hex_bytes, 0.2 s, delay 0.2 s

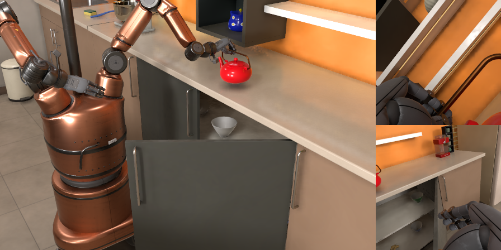R -363 585 1440, 25 57 78, 92 12 -38, 81, tips 13 -10 103, 18 89 104, 3 90 105, -11 90 102. L 204 618 1930, 65 64 41, -54 77 -34, 0, tips 12 -36 104, 17 -41 104, 3 -39 103, -11 -38 102. Camera 1685, -1 46 89, 100 2 0

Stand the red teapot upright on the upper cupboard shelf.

80080080080080080000080080080080080080080080080080080080089796B63D7F38097FEFFF800800800800800800800800800800800800
